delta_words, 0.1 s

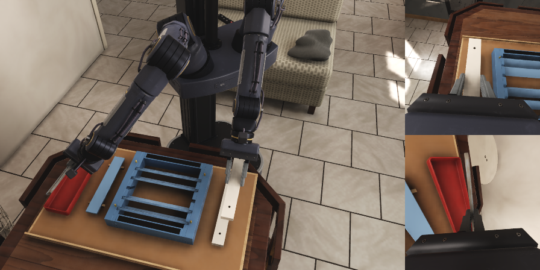R -443 878 669, -66 71 24, -67 -70 24, 6. L 84 852 580, -16 75 -65, -97 0 24, 35. Base. Camera 1749, -1 74 67, 100 2 0

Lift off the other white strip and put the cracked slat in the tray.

R left 19 down 1 away 7 ccw 6 close 6 L right 0 close 9 B500500500
